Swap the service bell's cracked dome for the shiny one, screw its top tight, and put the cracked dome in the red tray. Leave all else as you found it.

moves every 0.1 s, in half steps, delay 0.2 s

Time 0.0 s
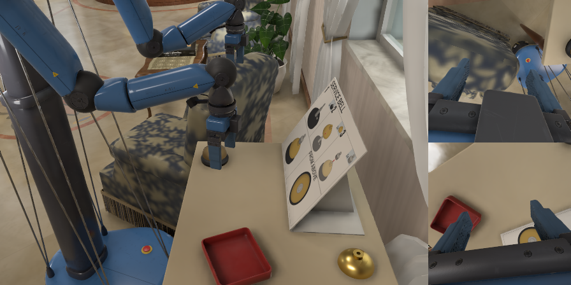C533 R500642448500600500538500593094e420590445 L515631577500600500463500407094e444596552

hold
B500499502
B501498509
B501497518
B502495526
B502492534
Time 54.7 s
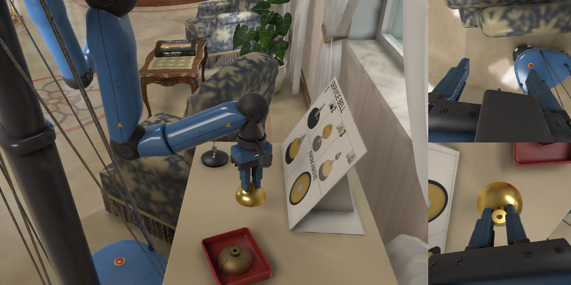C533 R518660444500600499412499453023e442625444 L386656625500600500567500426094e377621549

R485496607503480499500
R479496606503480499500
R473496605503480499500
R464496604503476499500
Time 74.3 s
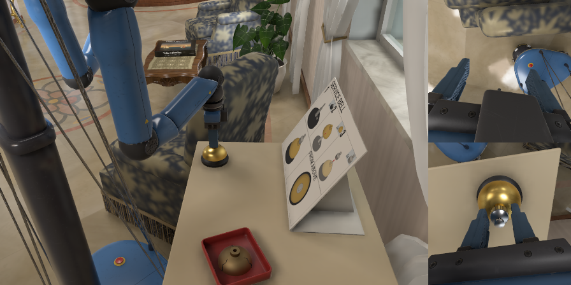C533 R493669508500600500476500597037e447625444 L386656625500600500567500426094e377621549

R501498498500398500500
R500500500500400500500
R500500500500400500500
R500500500500398500500
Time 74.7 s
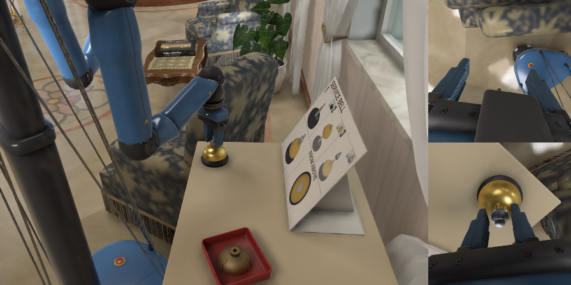C533 R493669508500600500420500559037e447625444 L386656625500600500567500426094e377621549

R500500500500398500500
R500500500498400499500
R500500500498400499500
R498500499500398500500
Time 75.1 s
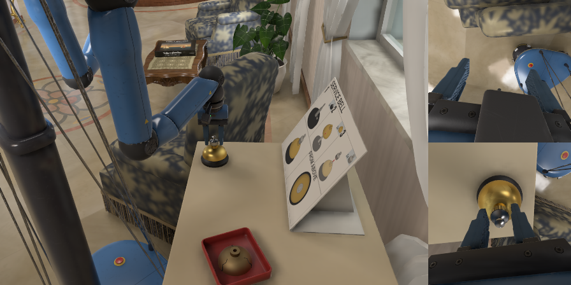C533 R493669508500600500403500476037e447625444 L386656625500600500567500426094e377621549

R498498499500398500500
R500498500500398500500
R500500500500398500500
R500500500500400500500
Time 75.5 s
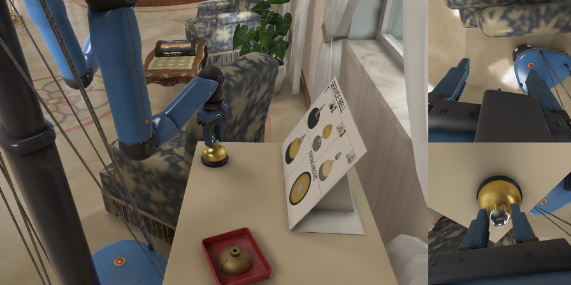C533 R493669508500600500441500420037e447625444 L386656625500600500567500426094e377621549

R500500500500400500500
R500500500500398500500
R500500500500406500500
R500500500500442500500
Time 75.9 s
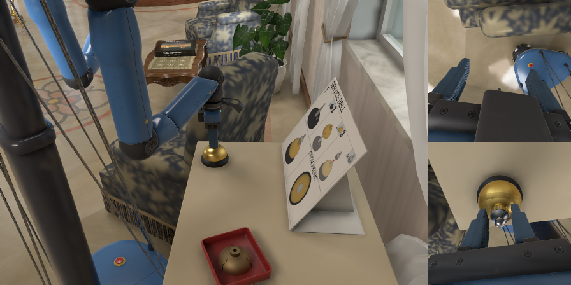C533 R493669508500600500514500401037e447625444 L386656625500600500567500426094e377621549

hold
R500498500500498500500
hold
R500500500500500500463
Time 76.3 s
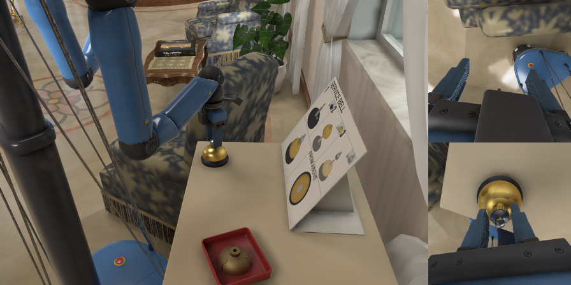C533 R493669508500600500548500412037e447625444 L386656625500600500567500426094e377621549

hold
hold
hold
hold
hold
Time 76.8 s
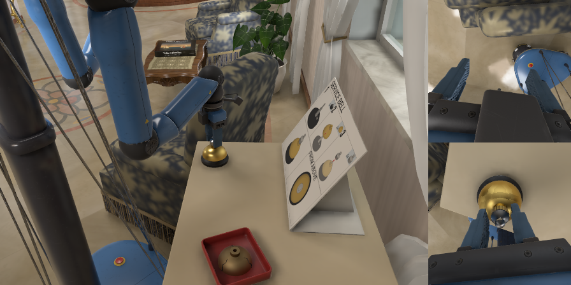C533 R493669508500600500548500413034e447625444 L386656625500600500567500426094e377621549

R498500499500508500500
R498500499500546500500
R498502499500588500500
R500504500500606500500
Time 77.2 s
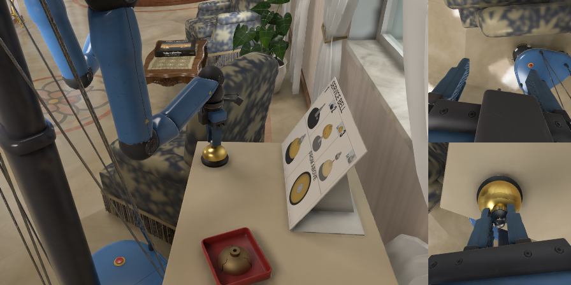C533 R493669508500600500542500409025e447625444 L386656625500600500567500426094e377621549

R500504500500608500500
R500504500500608500500
R500506500500608500500
R500506500500608500500
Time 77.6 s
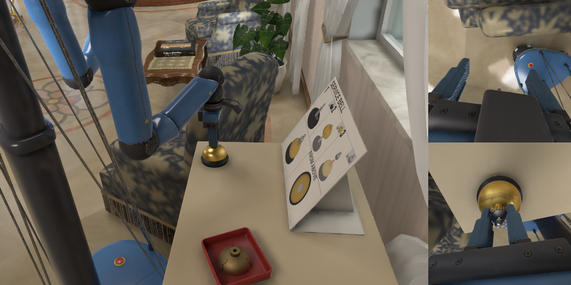C533 R493669508500600500464500407025e447625444 L386656625500600500567500426094e377621549

R500506500500608500500
R500506500500608500500
R500506500500608500500
R500506500500608500500
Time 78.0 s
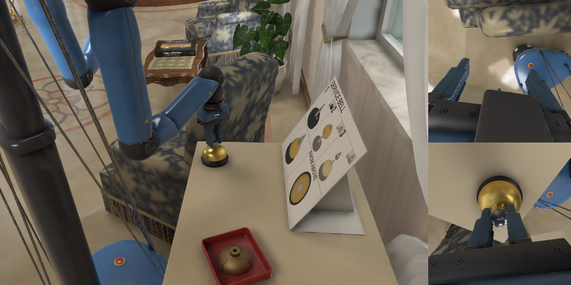C533 R493669508500600500407500464025e447625444 L386656625500600500567500426094e377621549

R500506500500608500500
R500506500500608500500
R500506500500608500500
R500506500500608500500
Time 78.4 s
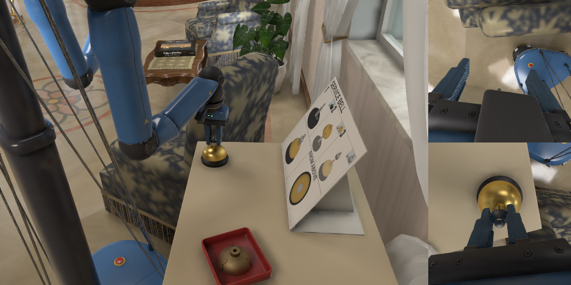C533 R493670508500600500411500545025e447625444 L386656625500600500567500426094e377621549

R500506500500608500500
R500506500500610500500
R500506500500608500500
R500506500500608500500
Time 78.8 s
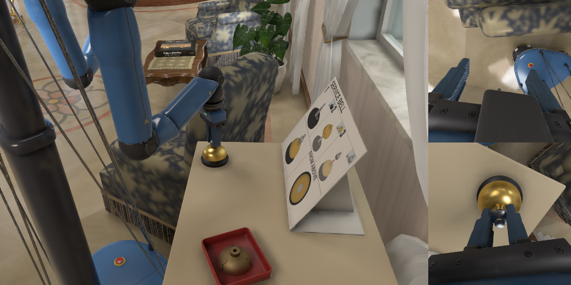C533 R493670508500600500474500596025e447625444 L386656625500600500567500426094e377621549

R500506500500608500500
R500506500500608500500
R500504500500608500500
R500504500500610500500
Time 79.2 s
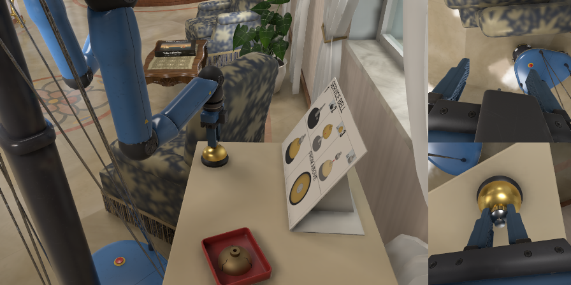C533 R493670508500600500562500578025e447625444 L386656625500600500567500426094e377621549

R500502500500608500500
R500500500500608500500
R500500500500602500512
R500500500500562500500
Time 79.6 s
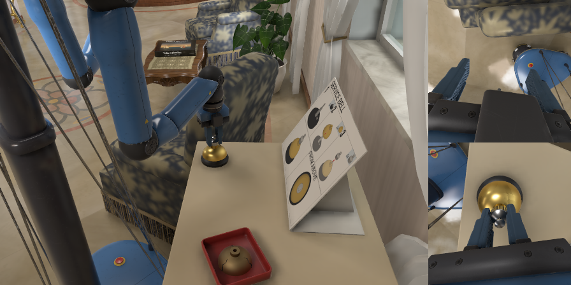C533 R493670508500600500600500506025e447625444 L386656625500600500567500426094e377621549

hold
R500500500500502500500
R500498500500492500500
R500498500500456500500
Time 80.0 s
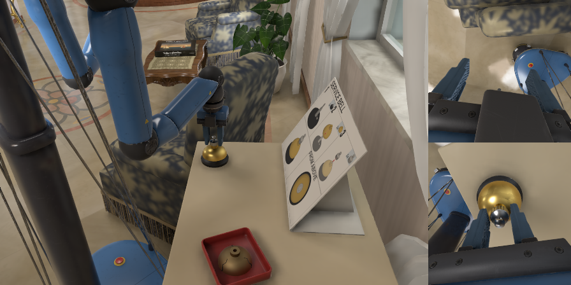C533 R493670508500600500598500478037e447625444 L386656625500600500567500426094e377621549

R500500500500418500500
R500500500500402500500
R499500497500398500500
R499500497500398500500
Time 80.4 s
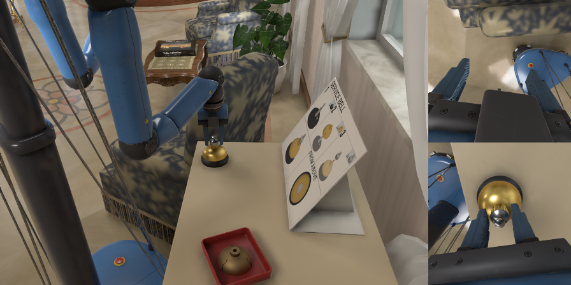C533 R493670508500600500598500521037e447625444 L386656625500600500567500426094e377621549

R500500500500400500500
R500500500500400500500
R500500500500398500500
R500500500500398500500
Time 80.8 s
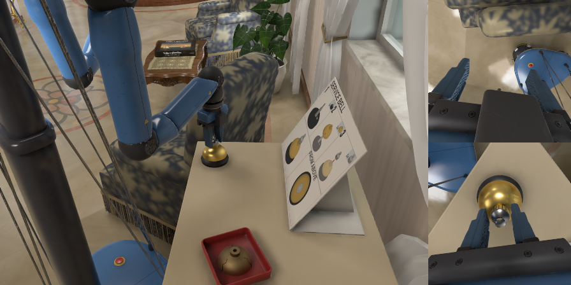C533 R493670508500600500555500584037e447625444 L386656625500600500567500426094e377621549

R500498500500398500500
R500498500500398500500
R500500500500400500500
R500500500500400500500
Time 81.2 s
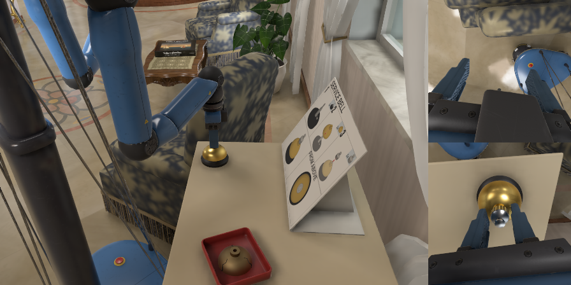C533 R493669508500600500469500595037e447625444 L386656625500600500567500426094e377621549

R500500500500398500500
R500500500500398500500
R500500500498400499500
R500500500498400499500
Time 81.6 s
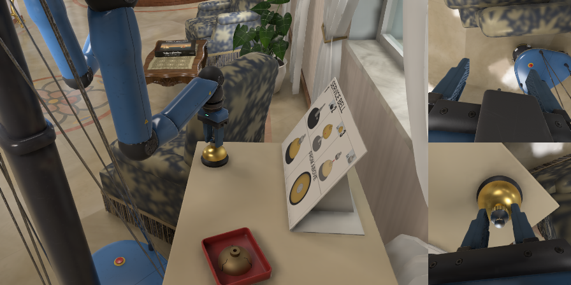C533 R493670508500600500416500554037e447625444 L386656625500600500567500426094e377621549

R500500500500398500500
R500500500500398500500
R500500500500398500500
R500498500500400500500
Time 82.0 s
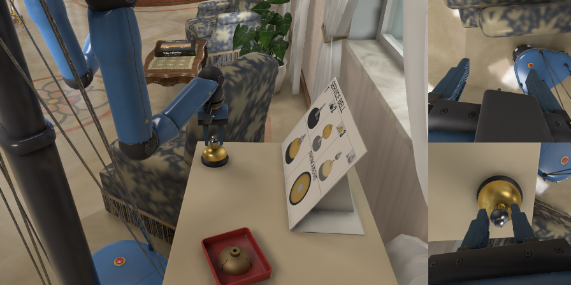C533 R493670508500600500402500479037e447625444 L386656625500600500567500426094e377621549

R500498500500400500500
R500500500500398500500
R498500499500398500500
R499500497500400500500
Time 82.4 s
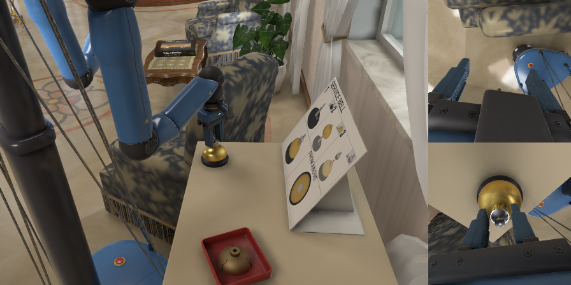C533 R493670508500600500454500411037e447625444 L386656625500600500567500426094e377621549

R501500498500400500500
R500500500500398500500
R500500500500404500500
R500500500500442500500
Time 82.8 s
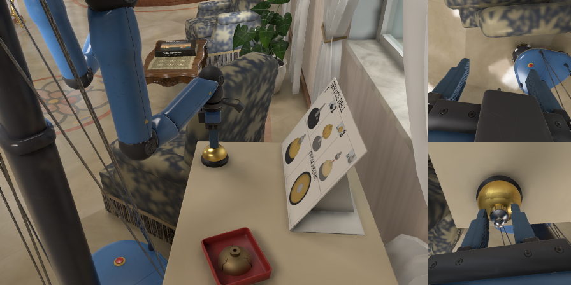C533 R493670508500600500530500405037e447625444 L386656625500600500567500426094e377621549

R500498500500482500500
hold
hold
R500500500500500500463
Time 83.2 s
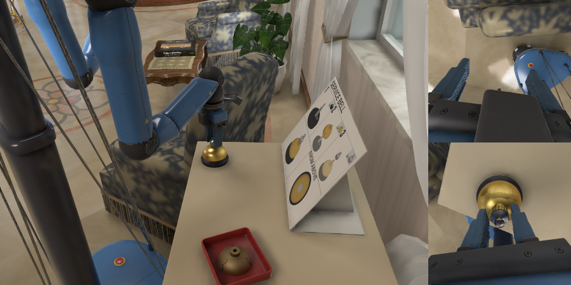C533 R493670508500600500554500416037e447625444 L386656625500600500567500426094e377621549

hold
hold
hold
hold
hold
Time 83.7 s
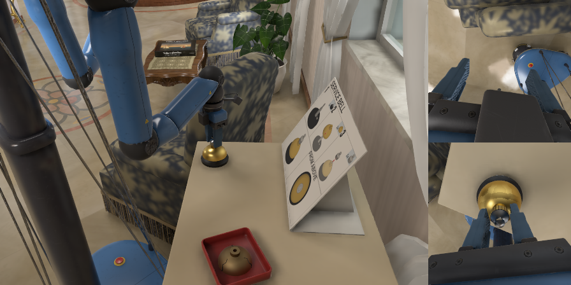C533 R493670508500600500554500416026e447625444 L386656625500600500567500426094e377621549

R500500500500508500500
R500502500500546500500
R500502500500588500500
R500504500500606500500
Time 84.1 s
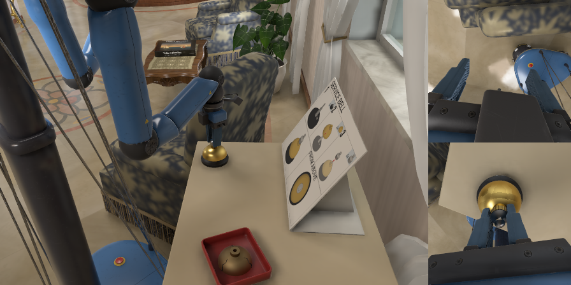C533 R493670508500600500540500408025e447625444 L386656625500600500567500426094e377621549

R500506500500608500500
R500506500500608500500
R500506500500610500500
R500506500500608500500
